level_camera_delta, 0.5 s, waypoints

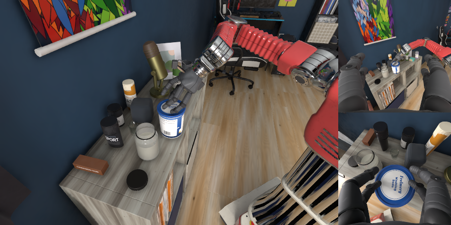R -10 379 527, -66 75 -5, -8 0 100, 68, tips 18 -42 147, 18 41 147, -18 41 146, -18 -41 146. L 264 93 137, -51 7 86, 85 14 50, 126, tips 18 74 147, 18 -74 147, -18 -74 147, -18 74 147. Camera 535, -1 63 77, 100 2 0

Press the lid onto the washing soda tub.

R500519501500500499501i500500500m500503501r500495502 L499500500
